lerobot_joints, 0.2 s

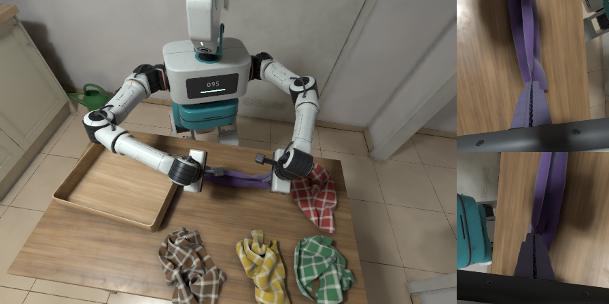R joints 100 30 -96 79 -46 94 -15, 417 -85 61, -47 33 -82, 75 -33 -57, 2. L joints 109 8 -113 45 -50 107 -76, 515 116 78, -35 0 -94, -87 36 33, 2. Torso joints 195. Base. Camera 870 -169 800, -56 20 -80, 26 96 6
{"right_j1.pos": 100.1, "right_j2.pos": 30.3, "right_j3.pos": -96.2, "right_j4.pos": 79.0, "right_j5.pos": -46.3, "right_j6.pos": 94.4, "right_j7.pos": -14.6, "right_grip.pos": 2, "left_j1.pos": 109.0, "left_j2.pos": 7.9, "left_j3.pos": -113.4, "left_j4.pos": 44.9, "left_j5.pos": -50.4, "left_j6.pos": 106.7, "left_j7.pos": -76.4, "left_grip.pos": 2, "t1.pos": 195.4, "forward.pos": 0.0, "left.pos": 0.0, "turn_left.pos": 0.0}

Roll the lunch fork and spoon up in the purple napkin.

{"right_j1.pos": 98.4, "right_j2.pos": 29.5, "right_j3.pos": -96.2, "right_j4.pos": 75.2, "right_j5.pos": -45.5, "right_j6.pos": 95.9, "right_j7.pos": -17.0, "right_grip.pos": 0, "left_j1.pos": 107.0, "left_j2.pos": 5.2, "left_j3.pos": -113.7, "left_j4.pos": 39.2, "left_j5.pos": -50.9, "left_j6.pos": 108.0, "left_j7.pos": -78.9, "left_grip.pos": 0, "t1.pos": 195.4, "forward.pos": 0.0, "left.pos": 0.0, "turn_left.pos": 0.0}
